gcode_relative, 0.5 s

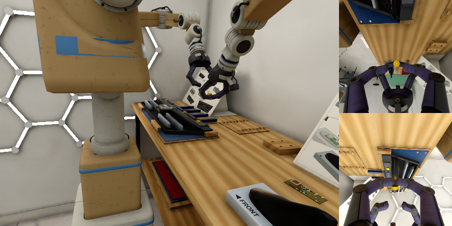R 366 -4 182, -1 54 -84, -100 -2 0, 1, tips 0 -10 130, 0 7 130. L 364 36 222, 1 -54 -84, 100 2 0, 30, tips 0 23 130, 0 -23 131. Base. Camera -7 -637 328, 31 91 -27, 95 -31 3

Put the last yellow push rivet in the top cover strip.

T1 G91 G1 X0.2 Y5.6 Z-0.1 A1.4 B-0.2 C0.0 S0.0
T2 G91 G1 X-0.7 Y-7.8 Z-1.3 A-1.0 B0.1 C0.0 S29.9
